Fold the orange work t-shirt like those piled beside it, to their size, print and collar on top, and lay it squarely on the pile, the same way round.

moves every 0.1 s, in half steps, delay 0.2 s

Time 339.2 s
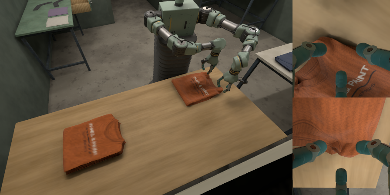C553 R617700471500600500513500599047t500468647i527516647m473516646e548639459 L635699423500600500486500401047t500532646i527484647m473484647e669632483

B512432499
B511434499
B510438500
B509443500
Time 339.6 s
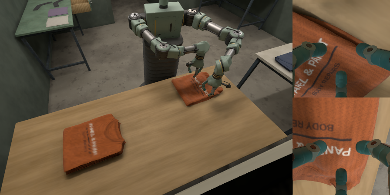C553 R588700462500600500514500599047t500468647i527516647m473516646e519639451 L606699414500600500486500401047t500532646i527484647m473484647e640632474

B509449499
B507455499
B506463499
B505472500
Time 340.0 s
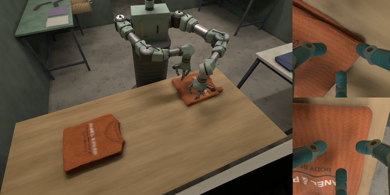C553 R564699455500600500514500599047t500468647i527516647m473516646e495639444 L581699407500600500486501401047t500532646i527484647m473484647e616632467

B503481500
B501490500
hold
hold
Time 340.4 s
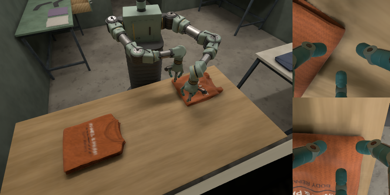C553 R551699451500600500514500599047t500468647i527516647m473516646e482639440 L568699403500600501486501401047t500532646i527484647m473484647e604632463

hold
hold
hold
L497500503
